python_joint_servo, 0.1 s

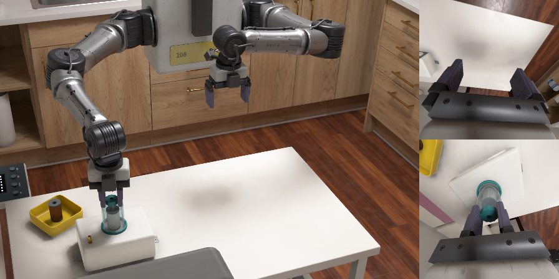R joints 96 43 -105 57 100 -83 26, 655 -429 163, 0 0 -100, 23 97 0, 30. L joints 96 11 -82 99 98 -98 89, 446 -44 269, 0 0 -100, 0 100 0, 94. Torso joints 420. Camera 1834 -619 1064, -80 30 -53, 35 94 1
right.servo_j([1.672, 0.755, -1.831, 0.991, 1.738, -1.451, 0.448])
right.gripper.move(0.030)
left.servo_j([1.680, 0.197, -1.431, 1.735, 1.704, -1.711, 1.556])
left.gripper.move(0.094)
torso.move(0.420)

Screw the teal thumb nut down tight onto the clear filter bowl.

right.servo_j([1.674, 0.751, -1.838, 0.985, 1.744, -1.449, 0.915])
right.gripper.move(0.020)
left.servo_j([1.680, 0.196, -1.431, 1.734, 1.704, -1.711, 1.555])
